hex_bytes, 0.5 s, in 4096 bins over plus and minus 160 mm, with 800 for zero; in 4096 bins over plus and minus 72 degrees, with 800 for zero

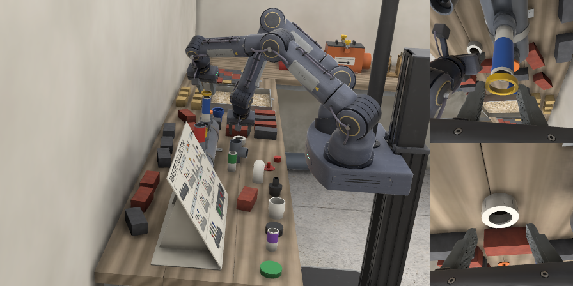R 142 804 2072, 3 83 55, -100 -1 7, 64. L -3 590 1945, 18 84 52, -94 0 33, 41. Base. Camera 859, 2 38 92, 100 -5 0

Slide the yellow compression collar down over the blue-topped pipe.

8E97FF96A8038017FF6A094C800A06800800800B75800800800
